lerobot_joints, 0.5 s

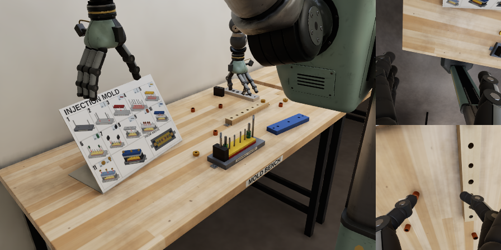R joints 92 46 -125 59 -61 20 -60, 589 -483 105, -2 3 -100, -97 23 3, 69, tips 0 -44 145, 23 102 129, 0 43 147, -23 103 129. L joints -15 136 22 119 -65 38 -126, 438 350 413, 0 0 -100, 0 -100 0, 126, tips 0 76 145, 23 -74 147, 0 -74 147, -23 -74 147. Torso joints 876. Base. Camera -161 796 655, 57 -69 -45, -78 -63 -4
{"right_j1.pos": 92.2, "right_j2.pos": 46.3, "right_j3.pos": -125.4, "right_j4.pos": 59.1, "right_j5.pos": -61.4, "right_j6.pos": 19.7, "right_j7.pos": -59.7, "right_grip.pos": 55, "right_thumb_x.pos": 0.0, "right_thumb_y.pos": -44.3, "right_thumb_z.pos": 144.7, "right_index_x.pos": 23.0, "right_index_y.pos": 102.2, "right_index_z.pos": 129.4, "right_middle_x.pos": 0.0, "right_middle_y.pos": 42.7, "right_middle_z.pos": 146.9, "right_ring_x.pos": -23.0, "right_ring_y.pos": 102.6, "right_ring_z.pos": 129.1, "left_j1.pos": -15.5, "left_j2.pos": 136.0, "left_j3.pos": 22.5, "left_j4.pos": 119.2, "left_j5.pos": -65.3, "left_j6.pos": 37.5, "left_j7.pos": -126.5, "left_grip.pos": 100, "left_thumb_x.pos": 0.0, "left_thumb_y.pos": 75.7, "left_thumb_z.pos": 144.9, "left_index_x.pos": 23.0, "left_index_y.pos": -74.1, "left_index_z.pos": 146.5, "left_middle_x.pos": 0.0, "left_middle_y.pos": -74.1, "left_middle_z.pos": 146.5, "left_ring_x.pos": -23.0, "left_ring_y.pos": -74.1, "left_ring_z.pos": 146.5, "t1.pos": 876.4, "forward.pos": 0.0, "left.pos": 0.0, "turn_left.pos": 0.0}

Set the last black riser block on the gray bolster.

{"right_j1.pos": 92.2, "right_j2.pos": 46.2, "right_j3.pos": -125.4, "right_j4.pos": 59.0, "right_j5.pos": -61.4, "right_j6.pos": 19.8, "right_j7.pos": -59.7, "right_grip.pos": 55, "right_thumb_x.pos": 0.0, "right_thumb_y.pos": -44.8, "right_thumb_z.pos": 144.7, "right_index_x.pos": 23.0, "right_index_y.pos": 101.9, "right_index_z.pos": 129.9, "right_middle_x.pos": 0.0, "right_middle_y.pos": 43.0, "right_middle_z.pos": 146.9, "right_ring_x.pos": -23.0, "right_ring_y.pos": 102.4, "right_ring_z.pos": 129.5, "left_j1.pos": -15.5, "left_j2.pos": 136.0, "left_j3.pos": 22.4, "left_j4.pos": 119.1, "left_j5.pos": -65.3, "left_j6.pos": 37.5, "left_j7.pos": -126.5, "left_grip.pos": 100, "left_thumb_x.pos": 0.0, "left_thumb_y.pos": 75.7, "left_thumb_z.pos": 144.9, "left_index_x.pos": 23.0, "left_index_y.pos": -74.1, "left_index_z.pos": 146.5, "left_middle_x.pos": 0.0, "left_middle_y.pos": -74.1, "left_middle_z.pos": 146.5, "left_ring_x.pos": -23.0, "left_ring_y.pos": -74.1, "left_ring_z.pos": 146.5, "t1.pos": 876.4, "forward.pos": 18.2, "left.pos": -141.8, "turn_left.pos": 7.6}
